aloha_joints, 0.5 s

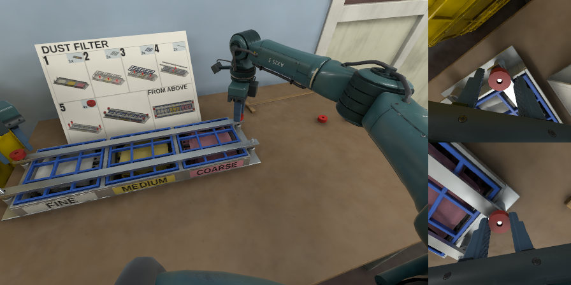R joints 84 31 -80 57 -98 93 -27, 603 -259 73, -1 0 -100, 79 -61 0, 29. L joints 86 34 -84 44 -94 90 50, 617 351 74, 0 0 -100, 65 -76 0, 45. Torso joints 263. Base. Head -17 43. Camera 109 -24 456, 70 -22 -68, -29 -96 0
[1.506, 0.590, -1.475, 0.768, -1.648, 1.576, 0.881, 0.41, 1.460, 0.533, -1.398, 0.991, -1.715, 1.624, -0.469, 0.26, 0.263, 0.000, 0.000, 0.000, -0.299, 0.749]

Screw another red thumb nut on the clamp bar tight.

[1.506, 0.589, -1.475, 0.768, -1.648, 1.576, 0.881, 0.41, 1.460, 0.534, -1.399, 0.992, -1.714, 1.622, -0.508, 0.36, 0.263, 0.000, 0.000, 0.000, -0.299, 0.749]
